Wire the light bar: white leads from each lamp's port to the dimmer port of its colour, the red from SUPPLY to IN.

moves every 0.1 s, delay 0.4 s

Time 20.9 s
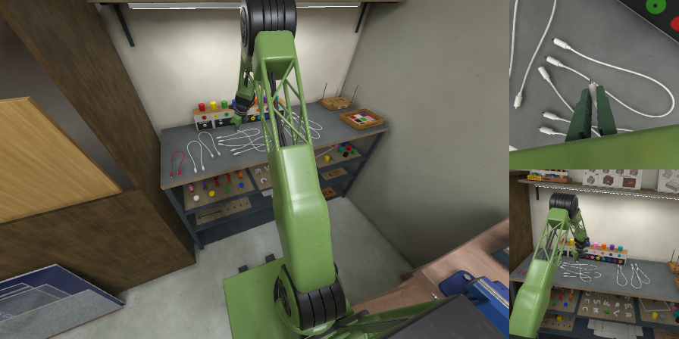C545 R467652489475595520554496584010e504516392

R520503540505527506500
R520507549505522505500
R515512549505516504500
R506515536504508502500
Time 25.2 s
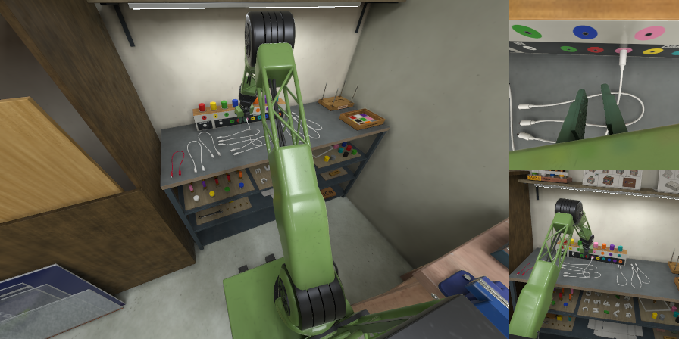C545 R471651509479592534580497559024e505522399

R476504466500471504500
R476505467501471505500
R474505464502473506500
R470505459500477505500
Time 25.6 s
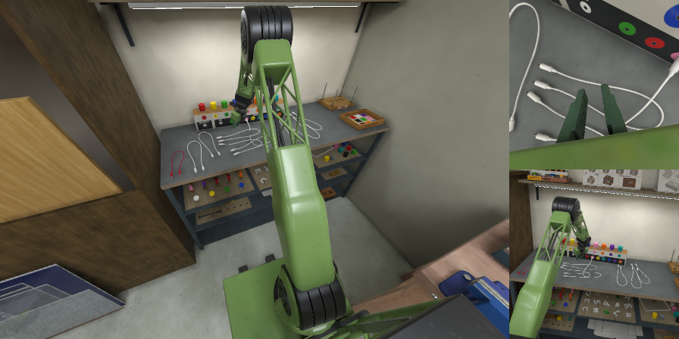C545 R460653493467593518542497591024e502519396

R471506460499483503500
R480509471498491501500
R489508484497497500500
R495506493
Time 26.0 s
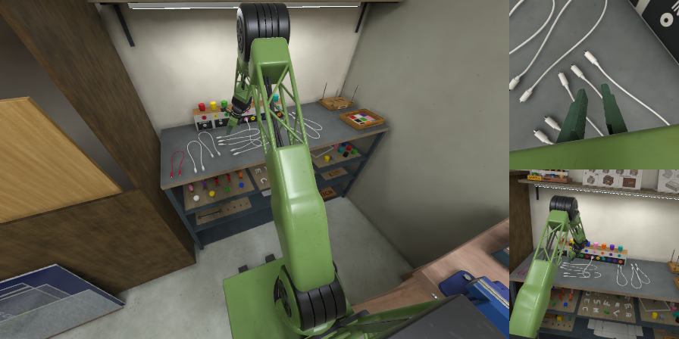C545 R450655479457590506506497600024e500519394

R499503499
hold
hold
hold
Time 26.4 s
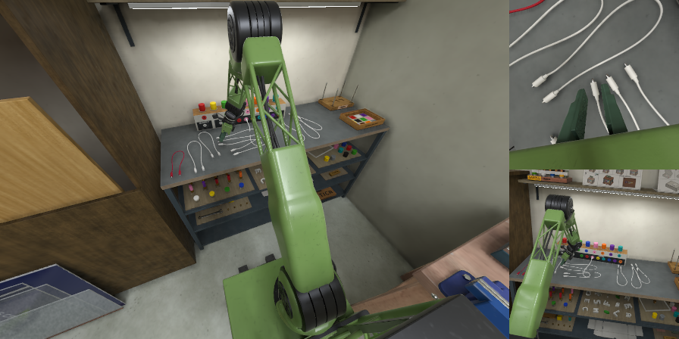C545 R440658466455589496490499599024e494518392

R501508500
R501516501
R500519502
R500515501500500500476
